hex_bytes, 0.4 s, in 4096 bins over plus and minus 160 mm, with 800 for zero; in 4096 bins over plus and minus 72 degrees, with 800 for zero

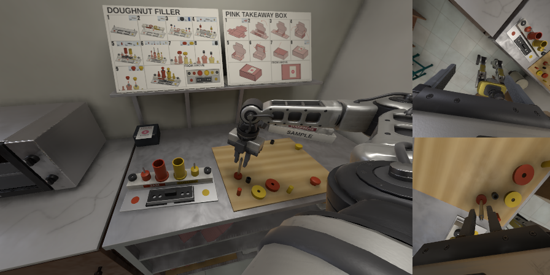R 133 383 371, 0 100 0, 78 0 -62, 25. L -335 17 21, 0 100 0, 79 0 61, 110. Base. Head -38 36. Camera 485, 0 59 81, 100 0 0

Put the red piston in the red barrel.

8018008057FF8007F2FFA800800800800800800000800800800800800
